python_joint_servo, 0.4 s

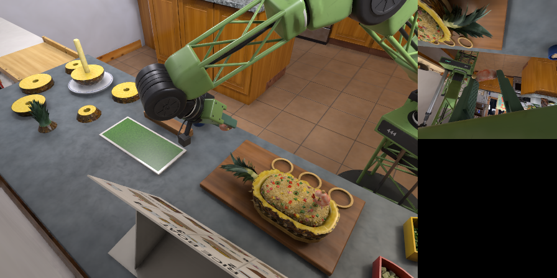R joints 11 50 66 -11 110 -45, 860 -199 187, -73 -4 -68, 40 -84 -38, 37. Torso joints 580. Base. Camera 1168 259 650, -35 -64 -69, -88 48 -1
arm.servo_j([0.191, 0.881, 1.149, -0.193, 1.913, -0.778])
arm.gripper.move(0.037)
torso.move(0.580)
base.move(0.000, 0.000, 0.000)

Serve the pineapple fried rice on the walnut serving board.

arm.servo_j([0.123, 0.857, 1.206, -0.286, 1.916, -1.241])
arm.gripper.move(0.035)
